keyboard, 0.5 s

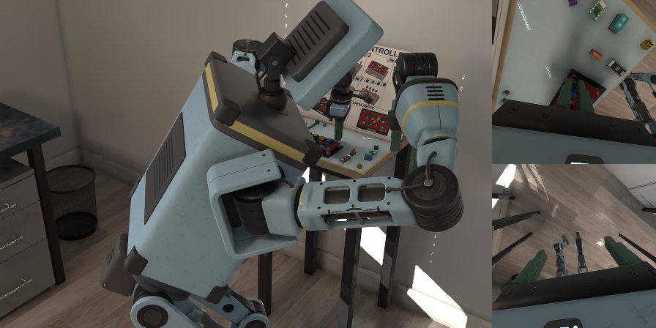R 351 655 1216, 0 100 0, 12 0 -99, 110. L 298 892 1812, 0 100 0, -33 0 -94, 11. Base. Camera 1757, 0 48 88, 100 0 0

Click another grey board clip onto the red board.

L> f6 w1 x5
